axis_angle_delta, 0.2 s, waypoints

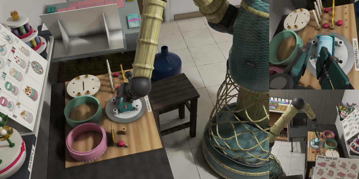R 704 -374 147, -15 -67 -73, -62 64 -45, 21. Camera 1337 366 1104, -50 -52 -69, -64 76 -11

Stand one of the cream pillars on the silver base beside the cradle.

position: -1.8 -4.1 2.0; rotation: 0.96 -0.10 0.27 13.8
